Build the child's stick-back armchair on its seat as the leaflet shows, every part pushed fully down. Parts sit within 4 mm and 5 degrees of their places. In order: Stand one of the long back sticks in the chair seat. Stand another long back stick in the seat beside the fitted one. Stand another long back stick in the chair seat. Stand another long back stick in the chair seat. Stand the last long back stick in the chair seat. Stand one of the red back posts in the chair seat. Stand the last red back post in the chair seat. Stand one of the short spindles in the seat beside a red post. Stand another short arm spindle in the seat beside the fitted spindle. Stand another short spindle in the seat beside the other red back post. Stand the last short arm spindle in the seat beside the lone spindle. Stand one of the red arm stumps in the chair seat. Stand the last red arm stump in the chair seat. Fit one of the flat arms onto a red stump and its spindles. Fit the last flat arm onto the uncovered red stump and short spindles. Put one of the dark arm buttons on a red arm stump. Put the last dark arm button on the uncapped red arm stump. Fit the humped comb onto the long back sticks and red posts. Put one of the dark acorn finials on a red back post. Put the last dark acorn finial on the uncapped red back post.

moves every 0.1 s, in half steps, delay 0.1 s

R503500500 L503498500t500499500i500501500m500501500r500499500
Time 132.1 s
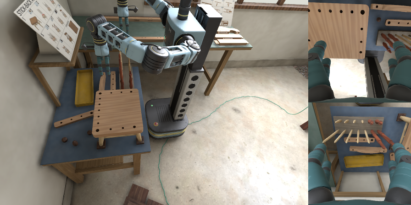C550 R467620505500600500517500401112t519434631i519566631m481566631r481434631e488578577 L450633421500600500483500598112t519566631i519434631m481434631r481566631e514590382

L512506486500492500500t500488500i500512500m500512500r500488500
L527518461501478499500
R503498500 L549534435500460497500t500489500i500511500m500511500r500489500
L572544416502444496500t500489500i500511500m500511500r500489500
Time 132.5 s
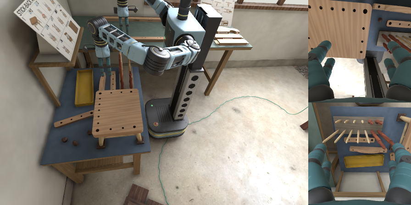C550 R467620505500600500517500401112t519434631i519566631m481566631r481434631e488578577 L452634418500600500476500597095t519555631i519444631m481444631r481556631e516590380

L592550408503436494500t500489500i500511500m500511500r500489500
L606552412504432493500t500489500i500511500m500511500r500489500
L615552418504430493500t500489500i500511500m500511500r500489500
L617554426504430493500t500489500i500511500m500511500r500489500
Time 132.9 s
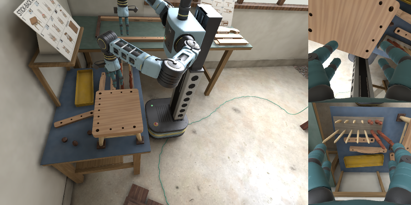C550 R467619505500600500517500401112t519434631i519566631m481566631r481434631e488578577 L466643404502600503444499583070t519542631i519456631m481456631r481544631e530596368

L621556433504430493500t500498500i500504500m500504500r500496500
L624560436504430493500t500489498i500517497m500517497r500483497
L625562441504430493500t500497499i500504499m500504499r500496499
L624564445504430493500t500488498i500516497m500516497r500484497
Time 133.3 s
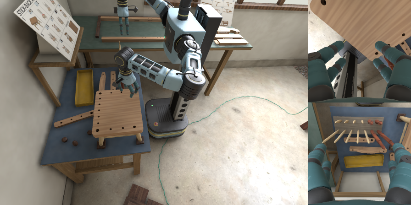C550 R467619505500600500517500401112t519434631i519566631m481566631r481434631e488578577 L486652393503600506416499555047t519531631i519469631m481469631r481531631e552603360

L623570451506432495500t500503501i500497501m500497501r500503501
L622574455504432496500e650542527
L620582462506432497500e647538541
L616586469506430497500e640536553
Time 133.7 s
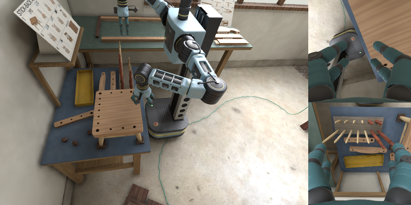C550 R467619505500600500517500401112t519434631i519566631m481566631r481434631e488578577 L506664384501599510402499519046t519532631i519469631m481469631r481531631e577610361

L610596474507430499500
L604604480507430499500
L594612489506432500500e595504564
L584620499506432500500e573500555
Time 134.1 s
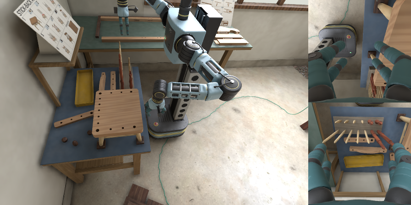C550 R467619505500600500517500401112t519434631i519566631m481566631r481434631e488578577 L523680380496599515402500479049t519533631i519467631m481467631r481533631e599614371

L569626509504432502500e547504541
L555632517504432502500e518488513
L540636525503432503500e485478484
L529638534503432503500e449480457
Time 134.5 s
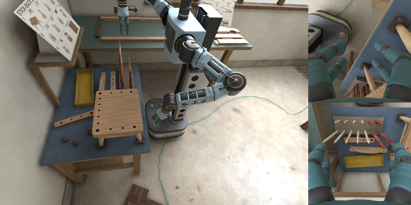C550 R467619505500600500517500401112t519434631i519566631m481566631r481434631e488578577 L534701381490598515417500444049t519533631i519467631m481467631r481533631e608614378

L517626536503440503500e427490445
L510604534503456503500e418498445
L505570526501474504500e431500458
L504536516
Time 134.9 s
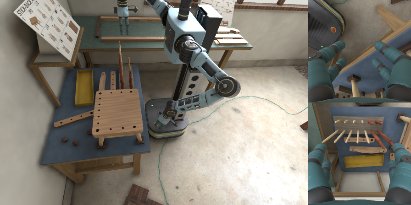C550 R467619505500600500517500401112t519434631i519566631m481566631r481434631e488578577 L536722386484598512439501420049t519533631i519467631m481467631r481533631e598612370

hold
L503502503500498500500
hold
hold
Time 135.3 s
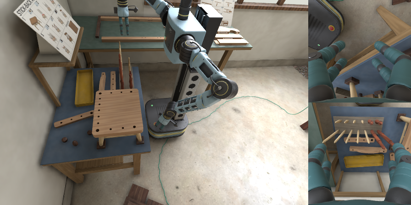C550 R467619505500600500517500401112t519434631i519566631m481566631r481434631e488578577 L537725387483598512442500418049t519533631i519467631m481467631r481533631e593612368

L500498500
R501490501e500492500 L500490500e499490499
R503476503e500478500 L501476501e499476499
R503458503e500460500 L501458501e500460500
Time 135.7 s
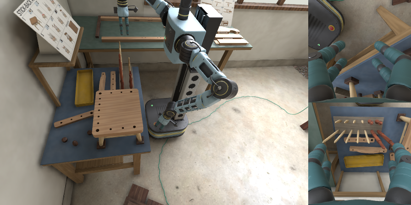C550 R467619505500600500517500401112t519434631i519566631m481566631r481434631e488578577 L536724387483598512442500418049t519533631i519467631m481467631r481533631e593612367

R503442503e500448500 L501442501e504446502
R501432501e500440497 L501430501e508440503
R501434501e500442497 L501434501e506440503
R501440501e500444500 L501440501e504444502
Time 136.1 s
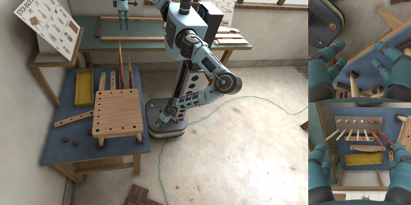C550 R467609505500600500517500401112t519434631i519566631m481566631r481434631e488571577 L536715387483598512442500418049t519533631i519467631m481467631r481533631e594604368

R501444504e500444500 L501442501e500444500
R500442503e500444500 L501442501e500444500
R503446503e500446500 L501444501e499444499
R503448503e500448500 L501448501e497448500
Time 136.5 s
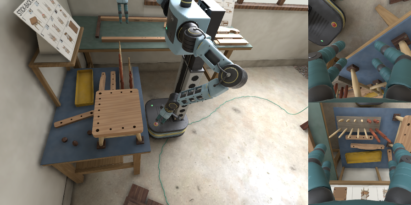C550 R467600505500600500517500401112t519434631i519566631m481566631r481434631e488561577 L536705387483598512442500418049t519533631i519467631m481467631r481533631e594595368

R503448503e500448500 L501448501e499448499
R501450501e500448500 L501450501e496450498
R501460501e499452501 L501458501e489454494
R501476501e499466501 Le489468494
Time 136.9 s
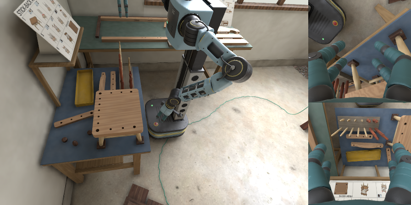C550 R467592505500600500517500401112t519434631i519566631m481566631r481434631e488553577 L536697387483598512442500418049t519533631i519467631m481467631r481533631e594586368

hold
R503496503
hold
hold
B500502501
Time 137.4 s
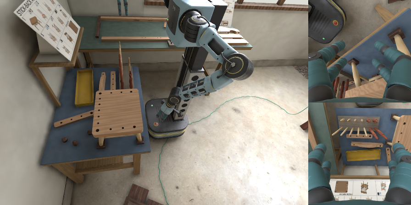C550 R467590505500600500517500401112t519434631i519566631m481566631r481434631e488548577 L536695387483598512442500418049t519533631i519467631m481467631r481533631e593582367

B501509506
L501498501 B503521513
B504533521
B505543527
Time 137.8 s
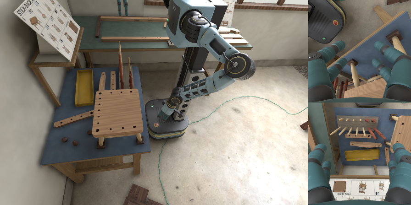C550 R467590501500600499519499402112t519434631i519566631m481566631r481434631e487548572 L538694384483598511444500417049t519533631i519467631m481467631r481533631e595582364

B505551532
B505557535
B505560538
B506561538
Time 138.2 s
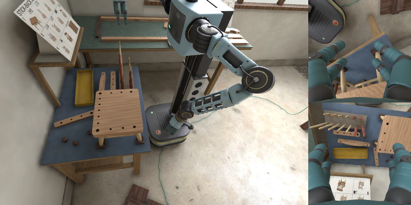C550 R468590471500600500527500404112t519434631i519566631m481566631r481434631e482548545 L549695361482598510451500413049t519533631i519467631m481467631r481533631e608582347

B506559537
B505554534
B505547530
B504538523
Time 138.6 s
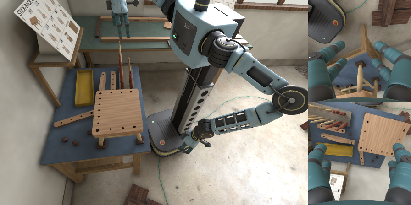C550 R473590435500600500537500407112t519434631i519566631m481566631r481434631e479548511 L565695335481598509461500408049t519533631i519467631m481467631r481533631e625582328

B503527516
B501514509
hold
hold
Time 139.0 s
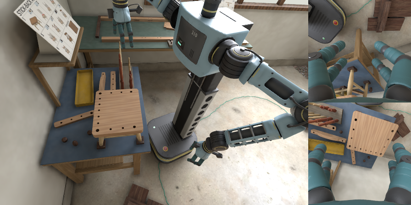C550 R477589418500600500542501409112t519434631i519566631m481566631r481434631e479548495 L574695323480598508465500406049t519533631i519467631m481467631r481533631e634582319

hold
hold
hold
hold
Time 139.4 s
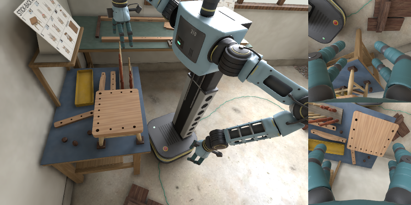C550 R476590420500600500542500409112t519434631i519566631m481566631r481434631e479548495 L574695324481598507465500406049t519533631i519467631m481467631r481533631e634582319

hold
hold
hold
hold
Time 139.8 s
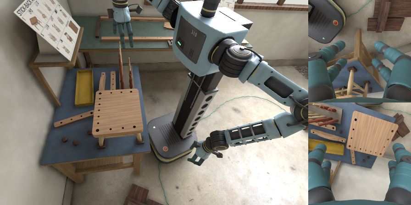C550 R477590419500600500542500409112t519434631i519566631m481566631r481434631e479548495 L574695323481598507465500406049t519533631i519467631m481467631r481533631e634582319

hold
R498514530t500506500i500494500m500494500r500506500
R492528559t500512500i500488500m500488500r500512500
R485546596t500511500
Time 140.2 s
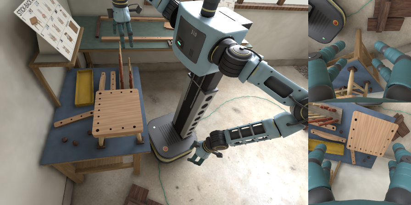C550 R477590420500600500542500409112t519436631i519565631m481565631r481435631e479549495 L574695323481598507465500406049t519533631i519467631m481467631r481533631e634582319

R482558618t500511500i500489500m500489500r500511500
R480564628t500511500i500489500m500489500r500511500
R480568631t500511500i500489500m500489500r500511500
R480568631504492496500t500511500i500489500m500489500r500511500
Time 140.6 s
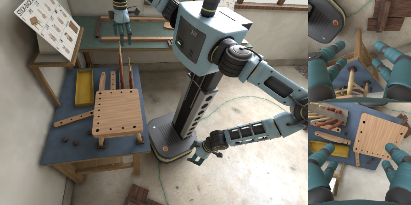C550 R474599437500600499542499409084t519451631i519551632m481551632r481449632e483558512 L574695324481598507465500406049t519533631i519467631m481467631r481533631e634582319

R480568631506482492500t500511500i500490500m500490500r500510500
R478568629509472489500t500511500i500489500m500489500r500511500
R477568631510464485500t500512500i500489500m500489500r500511500
R477568631513460485500t500512500i500489500m500489500r500511500
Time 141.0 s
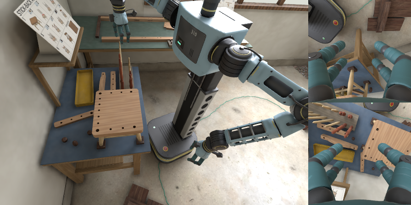C550 R470610457503600501549499413057t519465632i519538632m481538632r481462632e493569528 L574695324481598507465500406049t519533631i519467631m481467631r481533631e634582319

R477568631513458485500i500488499m500488499r500512499
R477568631516458485500t500506499i500493499m500493499r500507499
R477566631517458486500i500494500m500494500r500506500
R477566631519458488500i500498500m500498500r500502500
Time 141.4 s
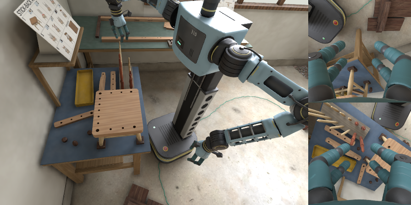C550 R466621479511599509567499426033t519477631i519526631m481526631r481474631e503577536 L574695324481598507465500406049t519533631i519467631m481467631r481533631e634582319

R476566629519458488500t500505499i500493498m500493498r500507498e540524520 Le499500501
R476568629519458488500t500501500i500497500m500497500r500503500
R474566631519458491500t500503499i500493498m500493498r500507498
R476566632520458492500t500499501i500501501m500501501r500499501
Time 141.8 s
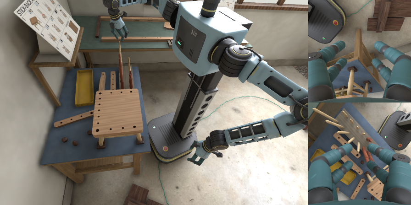C550 R462632500515597520583499444024t519480630i519521630m481521630r481479630e510580540 L574695324481598507465500406049t519533631i519467631m481467631r481533631e634582319

R476566632520458492500m500501501r500499501
R477566631521458494500t500498501
R477564631521456497500e525508507
R476562629521456497500e522508506
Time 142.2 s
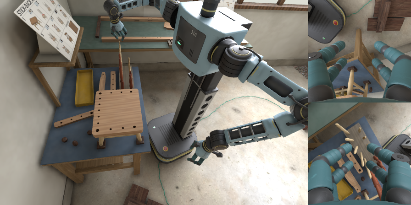C550 R458643521514593533593499464025t519479631i519521631m481521631r481479631e515582542 L574695324481598507465500406049t519533631i519467631m481467631r481533631e634582319

R477560622520460498500e518508505
R482556598517468498500
R491550569511478500500
R494534538
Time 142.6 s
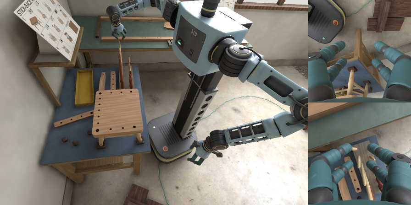C550 R454653541508589545599499485027t519479631i519521631m481521631r481479631e518583542 L574695324481598507465500406049t519533631i519467631m481467631r481533631e634582319

hold
R500506506503498503500
hold
hold
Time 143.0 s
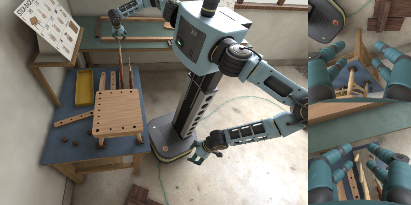C550 R453657546505588548600500490027t519479631i519521631m481521631r481479631e518583542 L574695324481598507465500406049t519533631i519467631m481467631r481533631e634582319

hold
R492508500
R484518501
R486530502
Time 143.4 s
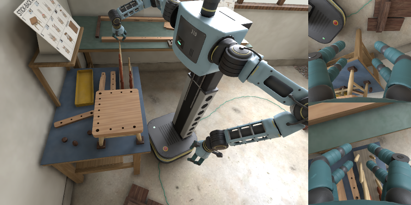C550 R453658546505588548600500490027t519479631i519521631m481521631r481479631e518582542 L574695324481598507465500406049t519533631i519467631m481467631r481533631e634582319

R491540505
R498542507500498500500
R501540507
R501526504
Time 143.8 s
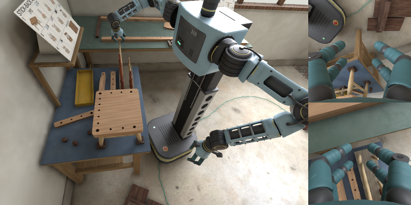C550 R451664547505587548600500490027t519479631i519521631m481521631r481479631e513582541 L574695324481598507465500406049t519533631i519467631m481467631r481533631e634582319

hold
hold
Rt500505500i500495500m500495500r500506500
hold
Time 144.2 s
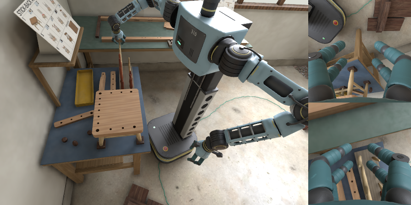C550 R450667547504587548600500491027t519479631i519521631m481521631r481479631e512582540 L574695324481598507465500406049t519533631i519467631m481467631r481533631e634582319

Rt500505500i500495500m500494500r500506500
Rt500505500i500495500m500494500r500506500
Rt500505500i500495500m500494500r500506500
Rt500505500i500495500m500494500r500506500
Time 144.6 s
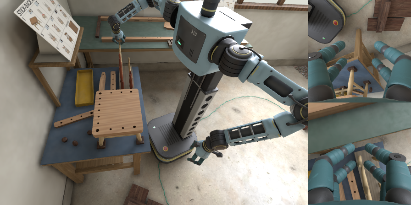C550 R450667547504587548600500491015t519485631i519516631m481515631r481486631e512582540 L574695324481598507465500406049t519533631i519467631m481467631r481533631e634582319

Rt500505500i500495500m500494500r500506500
Rt500505500i500495500m500499500r500501500
Rt500505500i500495500m500500499r500500499
R501500501t500505500i500495500
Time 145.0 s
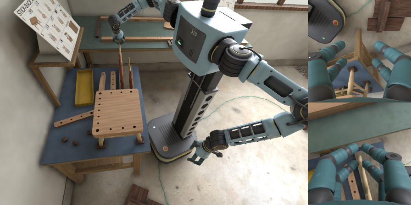C550 R451667547504587548600500491003t519491631i519510631m481512632r481489632e512582540 L574695324481598507465500406049t519533631i519467631m481467631r481533631e634582319

Rt500502499i500497499m500493498r500507498
Rt500508495i500487493m500482493r500518493
Rt500503498i500495497m500491497r500510497
Rt500501499i500497498m500493497r500507497
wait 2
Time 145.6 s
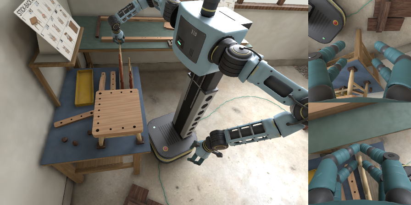C550 R451667548504587548600500491000t519494630i519507630m481511632r481490632e512582540 L574695324481598507465500406049t519533631i519467631m481467631r481533631e634582319

R501474499
R501448499
R499424496500502500500
R496418493500506500500
R489414485501512499500
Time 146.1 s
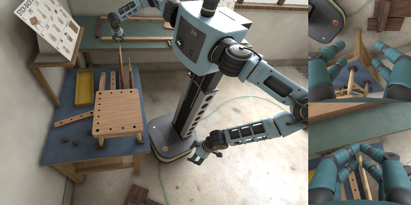C550 R450661547504588548600500491000t519494630i519507630m481511632r481489632e515582541 L574695324481598507465500406049t519533631i519467631m481467631r481533631e634582319

R482412475501518499500
R476412462501528499500
R472414449500536500500
R468416434500544500500
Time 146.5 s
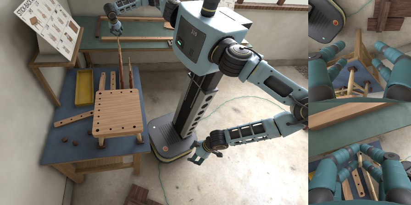C550 R448647544508587548598500482000t519494630i519507630m481511632r481489632e514581541 L574695324481598507465500406049t519533631i519467631m481467631r481533631e634582319

R469418420501552499500
R469422406501560499500
R473426394501564499500
R479432386500566500500e421466439
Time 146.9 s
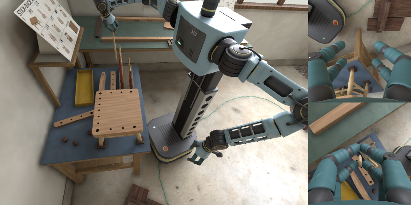C550 R443634532521587544590500456000t519494630i519507630m481511632r481489632e503578536 L574695324481598507465500406049t519533631i519467631m481467631r481533631e634582319

R487438381500566500500e430452440 Le504500502
R494440380500568500500e441442440
R500444380500568500500e451442442
R504448378500568500500e459450445
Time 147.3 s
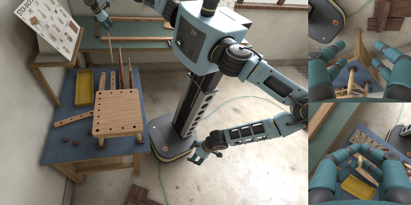C550 R440624513535587533568500426000t519494630i519507630m481511632r481489632e491572526 L574695324481598507465500406049t519533631i519467631m481467631r481533631e634582319

R507456373499568499500
R507464370499568499500
R509470369499568499500
R510474367497566500500
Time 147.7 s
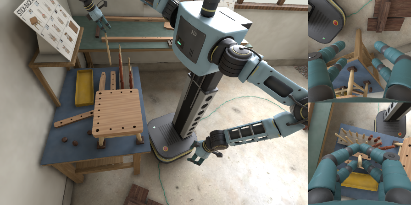C550 R441616492545587518535501407000t519494630i519507630m481511632r481489632e484565517 L574695324481598507465500406049t519533631i519467631m481467631r481533631e634582319

R512478366497566500500e479486462
R512482363497566500500e483484464
R512484363497566500500e483484464
R511486362497566500500e484490465
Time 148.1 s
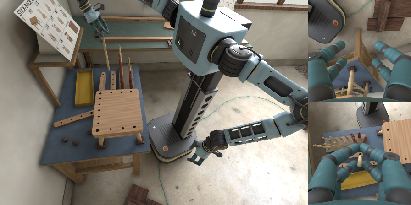C550 R443612469548587501499501400000t519494630i519507630m481511632r481489632e480562510 L574695324481598507465500406049t519533631i519467631m481467631r481533631e634582319

R511488362497568500500e487490468
R511490362497568500500e488492470
R511492362499568501500e491488470
R511494362497570503500e491486470
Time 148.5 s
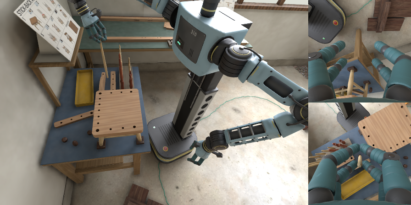C550 R444610446545588484463502407000t519494630i519507630m481511632r481489632e478560504 L574695324481598507465500406049t519533631i519467631m481467631r481533631e634582319

R511496362497572503500e491484467
R509498360496574501500e493484466
R506500363496574501500e493482460
R503500366496576501500e493480454
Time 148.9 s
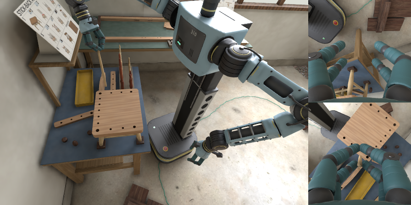C550 R445609423535588468430502428000t519494630i519507630m481511632r481489632e476558498 L574695324481598507465500406049t519533631i519467631m481467631r481533631e634582319

R500500368497576503500e496472446
R499500373497578503500e496476443
R496500378497578503500e497478435
R493502384497578503500
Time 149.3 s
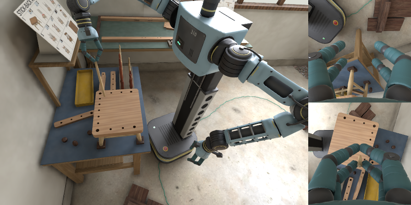C550 R445609400519588457407501463000t519494630i519507630m481511632r481489632e475553489 L574695324481598507465500406049t519533631i519467631m481467631r481533631e634582319

R490502386497578503500
R488506393497578503500
R488508399497576503500
R488510410496572504500e522478406
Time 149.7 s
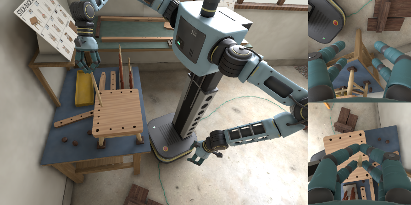C550 R443610381498588453400501506000t519494630i519507630m481511632r481489632e476549476 L574695324481598507465500406049t519533631i519467631m481467631r481533631e634582319

R489510423498564504500e523486410
R489512439498554504500e518498423
R490512452498546504500e515506434
R493514463497534503500
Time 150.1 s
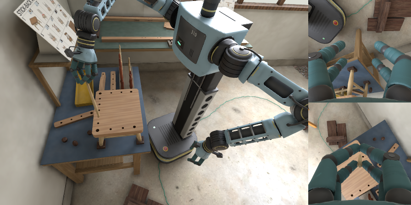C550 R441612367481588457409501542000t519494630i519507630m481511632r481489632e479546461 L574695323481598507465500406049t519533631i519467631m481467631r481533631e634582319

R495516474497526503500
R498526486
R499536496500508503500e493526487
R501532501
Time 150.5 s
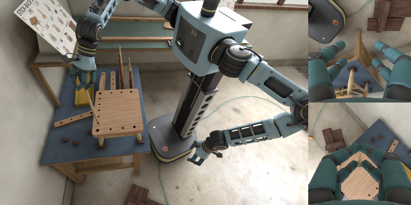C550 R440614362473588460418500557000t519494630i519507630m481511632r481489632e481548454 L574695323481598507465500406049t519533631i519467631m481467631r481533631e634582319

R500518503
hold
hold
hold
